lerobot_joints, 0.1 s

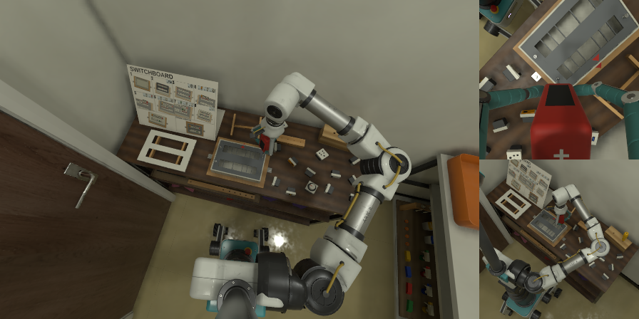R joints 105 36 -79 97 -83 102 -125, 527 -74 185, 2 3 -100, 99 13 2, 39, tips 0 -28 198, 24 13 198, -19 11 197. Torso joints 238. Base. Camera 160 -1 955, 36 4 -93, 9 -100 0
{"j1.pos": 104.9, "j2.pos": 35.5, "j3.pos": -79.1, "j4.pos": 96.8, "j5.pos": -83.1, "j6.pos": 102.2, "j7.pos": -125.1, "grip.pos": 22, "thumb_x.pos": 0.0, "thumb_y.pos": -28.2, "thumb_z.pos": 197.9, "index_x.pos": 23.9, "index_y.pos": 13.3, "index_z.pos": 198.1, "middle_x.pos": -19.4, "middle_y.pos": 10.7, "middle_z.pos": 197.2, "t1.pos": 237.9, "forward.pos": 0.0, "left.pos": 0.0, "turn_left.pos": 0.0}

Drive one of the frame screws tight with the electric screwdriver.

{"j1.pos": 104.6, "j2.pos": 35.6, "j3.pos": -79.3, "j4.pos": 97.0, "j5.pos": -83.4, "j6.pos": 101.9, "j7.pos": -125.1, "grip.pos": 14, "thumb_x.pos": 1.0, "thumb_y.pos": 3.1, "thumb_z.pos": 187.9, "index_x.pos": -15.5, "index_y.pos": -19.2, "index_z.pos": 175.6, "middle_x.pos": 5.7, "middle_y.pos": -6.4, "middle_z.pos": 186.2, "t1.pos": 237.7, "forward.pos": 0.0, "left.pos": 0.0, "turn_left.pos": 0.0}
